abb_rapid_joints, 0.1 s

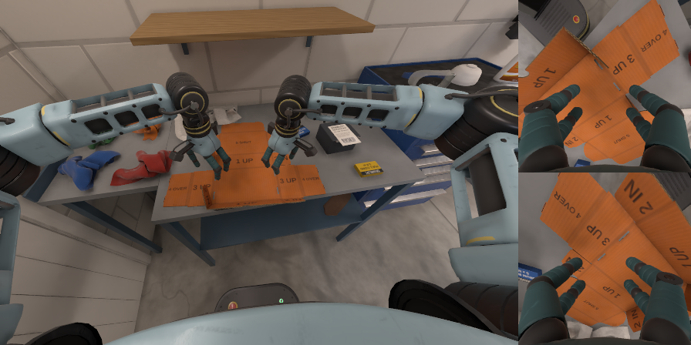R joints 101 37 -99 104 -89 83 114, 483 -111 109, 13 0 -99, -68 73 -9, 58, tips 19 -37 131, 19 37 131, -19 37 131, -19 -37 131. L joints 97 33 -94 98 -85 89 114, 476 100 115, 1 1 -100, 65 76 1, 66, tips 19 41 131, 19 -41 131, -19 -41 131, -19 40 131. Torso joints 640. Base. Head -6 52. Camera 129 -8 513, 61 -6 -79, -10 -99 0
T_ROB_R: MoveAbsJ [100.6,36.9,-98.6,104.2,-89.5,82.5,114.0], vmax, fine, tool0;
T_ROB_R: g_MoveTo 57.8;
T_ROB_R: Set_thumb [18.6,-37.4,130.8];
T_ROB_R: Set_index [18.6,36.6,131.1];
T_ROB_R: Set_middle [-18.6,36.7,131.2];
T_ROB_R: Set_ring [-18.6,-36.8,131.0];
T_ROB_L: MoveAbsJ [97.4,32.9,-93.9,97.8,-84.9,89.2,114.3], vmax, fine, tool0;
T_ROB_L: g_MoveTo 65.6;
T_ROB_L: Set_thumb [18.6,40.8,131.1];
T_ROB_L: Set_index [18.6,-41.0,131.3];
T_ROB_L: Set_middle [-18.6,-41.0,131.0];
T_ROB_L: Set_ring [-18.6,40.5,131.0];
Set_torso [640.0];
Set_base [0.0,0.0,0.0];
Set_head [-6.0,52.0];

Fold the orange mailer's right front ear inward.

T_ROB_R: MoveAbsJ [102.0,45.1,-99.1,113.9,-91.5,82.9,104.4], vmax, fine, tool0;
T_ROB_R: g_MoveTo 50.3;
T_ROB_R: Set_thumb [18.5,-32.4,129.8];
T_ROB_R: Set_index [18.6,29.6,130.1];
T_ROB_R: Set_middle [-18.6,29.7,130.2];
T_ROB_R: Set_ring [-18.6,-29.8,130.0];
T_ROB_L: MoveAbsJ [97.1,30.2,-94.0,96.1,-84.8,88.6,126.9], vmax, fine, tool0;
T_ROB_L: g_MoveTo 68.5;
T_ROB_L: Set_thumb [18.6,43.0,131.1];
T_ROB_L: Set_index [18.6,-42.0,131.2];
T_ROB_L: Set_middle [-18.6,-43.2,131.0];
T_ROB_L: Set_ring [-18.6,42.9,131.0];
Set_base [0.0,-0.1,0.0];
